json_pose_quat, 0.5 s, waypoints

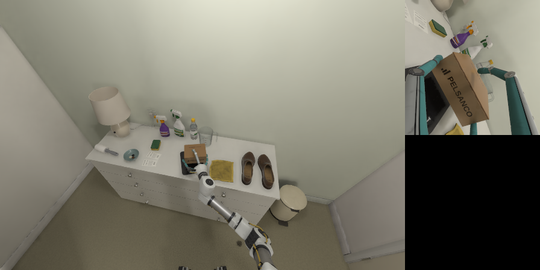R 788 61 77, 94 32 -15, 35 -80 49, 132, tips 0 -89 201, 19 10 199, -90 56 195. Base. Head 0 46. Camera 74 -6 997, 70 0 -72, 0 -100 0
{"arm": {"position": [0.788, 0.061, 0.077], "rotation": [0.064, 0.691, 0.313, 0.648], "gripper": 0.132, "thumb": [0.000, -0.089, 0.201], "index": [0.019, 0.010, 0.199], "middle": [-0.090, 0.056, 0.195]}, "base": [0.000, 0.000, 0.000], "head": [0.001, 0.798]}

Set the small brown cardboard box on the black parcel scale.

{"arm": {"position": [0.814, 0.094, 0.015], "rotation": [0.048, 0.689, 0.328, 0.645], "gripper": 0.117, "thumb": [0.000, -0.078, 0.204], "index": [0.019, 0.011, 0.199], "middle": [-0.077, 0.042, 0.202]}, "head": [-0.002, 0.798]}
